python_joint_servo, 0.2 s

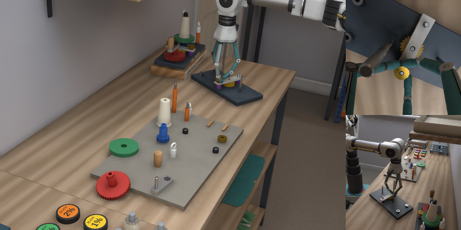R joints 30 85 -26 70 -95 90 35, 432 -669 58, -1 0 -100, -60 80 0, 15, tips 0 -13 197, 8 -2 196, -12 17 198. Torso joints 317. Base. Camera 450 929 746, 8 -88 -47, -99 -12 6
arm.servo_j([0.531, 1.490, -0.447, 1.226, -1.661, 1.576, 0.618])
arm.gripper.move(0.015)
arm.move_thumb(0.000, -0.013, 0.197)
arm.move_index(0.008, -0.002, 0.196)
arm.move_middle(-0.012, 0.017, 0.198)
torso.move(0.317)
base.move(0.000, 0.000, 0.000)

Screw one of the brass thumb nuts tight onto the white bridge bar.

arm.servo_j([0.532, 1.491, -0.446, 1.231, -1.660, 1.575, 0.622])
arm.gripper.move(0.005)
arm.move_thumb(0.000, -0.012, 0.197)
arm.move_index(0.009, -0.002, 0.196)
arm.move_middle(-0.011, 0.017, 0.198)
